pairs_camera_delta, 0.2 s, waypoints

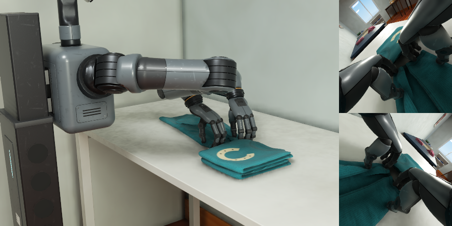R 145 96 1549, 3 97 25, 76 14 -63, 47, tips 17 15 124, 26 78 124, 6 79 125, -15 79 121. L 244 82 1584, 3 97 24, -31 -22 92, 47, tips 16 -15 124, 26 -79 125, 6 -79 124, -15 -79 121. Base. Camera 507, -3 -97 -25

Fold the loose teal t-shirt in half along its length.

R: position x=+0 y=+4 z=+1 rotation rx=+0.0 ry=-0.8 rz=-0.1 grip=-1 thumb thumb_x=+0 thumb_y=+0 thumb_z=+0 index index_x=+0 index_y=+0 index_z=+0 middle middle_x=+0 middle_y=+0 middle_z=+0 ring ring_x=+0 ring_y=+0 ring_z=+0 | L: position x=+0 y=+2 z=+1 rotation rx=+0.0 ry=+0.6 rz=+0.2 grip=+1 thumb thumb_x=+0 thumb_y=+0 thumb_z=+0 index index_x=+0 index_y=+0 index_z=+0 middle middle_x=+0 middle_y=+0 middle_z=+0 ring ring_x=+0 ring_y=+0 ring_z=+0 | base forward=+0 left=+0 turn_left=+0.0
